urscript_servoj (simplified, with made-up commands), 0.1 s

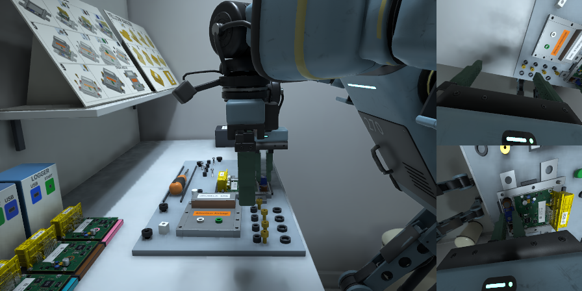R joints 136 9 -109 108 -79 70 4, 401 19 52, 0 0 -100, 100 2 0, 14. L joints 140 65 -99 116 102 -95 50, 447 326 152, 0 0 -100, 0 -100 0, 110. Torso joints 365. Base. Camera 451 759 308, 8 -97 -23, -100 -7 -4
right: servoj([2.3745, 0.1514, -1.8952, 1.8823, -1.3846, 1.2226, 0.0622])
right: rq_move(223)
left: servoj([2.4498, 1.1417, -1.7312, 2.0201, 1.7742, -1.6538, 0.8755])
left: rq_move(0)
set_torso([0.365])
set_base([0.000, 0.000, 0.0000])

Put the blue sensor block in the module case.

right: servoj([2.3713, 0.1500, -1.8982, 1.8816, -1.3886, 1.2203, 0.0632])
right: rq_move(254)
set_base([0.000, 0.000, 0.0002])
